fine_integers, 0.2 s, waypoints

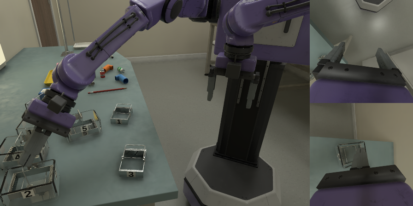R 793 -420 101, 70 -14 -70, 52 -57 64, 1. L 420 -60 146, 0 0 -100, 0 100 0, 94. Camera 1010 -24 431, -80 -36 -47, -41 91 0
79283,-41983,10077,22734,11017,8480,58,42026,-6025,14582,0,-31413,-6,9400

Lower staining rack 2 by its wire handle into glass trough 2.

79240,-42048,8194,22736,11003,8510,0,41979,-6026,14609,1,-31417,-4,9400
